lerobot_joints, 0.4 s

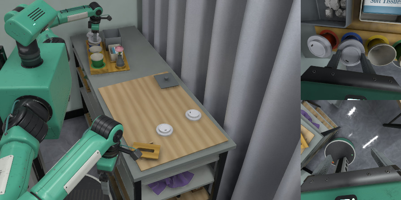R joints 123 85 -104 136 -74 101 -115, 356 -372 260, -1 0 -100, -23 -97 0, 110. L joints 97 120 -96 87 76 -92 -28, 166 853 135, -13 14 -98, 8 -99 -15, 54. Torso joints 628. Base. Camera 450 -998 1080, 4 78 -63, 100 -4 1
{"right_j1.pos": 122.8, "right_j2.pos": 85.0, "right_j3.pos": -104.1, "right_j4.pos": 135.9, "right_j5.pos": -74.1, "right_j6.pos": 101.1, "right_j7.pos": -114.6, "right_grip.pos": 100, "left_j1.pos": 96.6, "left_j2.pos": 119.5, "left_j3.pos": -96.2, "left_j4.pos": 86.8, "left_j5.pos": 76.1, "left_j6.pos": -91.5, "left_j7.pos": -27.7, "left_grip.pos": 49, "t1.pos": 628.2, "forward.pos": 0.0, "left.pos": 0.0, "turn_left.pos": 0.0}

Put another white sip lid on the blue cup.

{"right_j1.pos": 122.8, "right_j2.pos": 85.0, "right_j3.pos": -104.1, "right_j4.pos": 136.0, "right_j5.pos": -74.1, "right_j6.pos": 101.1, "right_j7.pos": -114.6, "right_grip.pos": 100, "left_j1.pos": 97.2, "left_j2.pos": 120.1, "left_j3.pos": -97.8, "left_j4.pos": 84.2, "left_j5.pos": 77.5, "left_j6.pos": -89.3, "left_j7.pos": -30.5, "left_grip.pos": 49, "t1.pos": 628.3, "forward.pos": 0.0, "left.pos": 0.0, "turn_left.pos": 0.0}
